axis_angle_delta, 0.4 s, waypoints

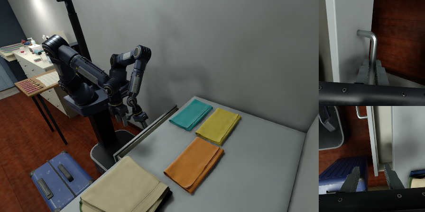R 508 -177 987, 3 0 -100, 100 -4 3, 50. L 480 10 776, 44 0 -90, -90 0 -44, 12. Base. Camera 1169 -575 1600, -55 60 -58, 77 64 -8

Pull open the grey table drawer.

right position: 0.0 0.0 0.0
left position: -14.6 0.2 0.1; rotation: 0.01 1.00 -0.02 15.3; gripper: 0.7
base: 0.0 0.0 0.0
